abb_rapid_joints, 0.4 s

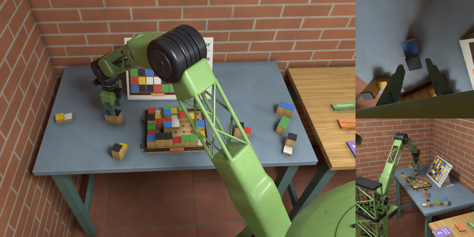R joints -8 38 92 0 50 -29, 896 111 86, 0 0 -100, 60 -80 0, 50. Torso joints 541. Base. Camera -2 470 1074, 52 -41 -75, -62 -79 1
MoveAbsJ [-7.6,37.9,92.1,-0.1,49.9,-28.9], vmax, fine, tool0;
g_MoveTo 49.5;
Set_torso [540.9];
Set_base [0.0,0.0,0.0];

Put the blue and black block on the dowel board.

MoveAbsJ [-7.8,38.8,93.0,0.0,48.1,-28.6], vmax, fine, tool0;
Set_base [-0.1,-0.1,0.0];
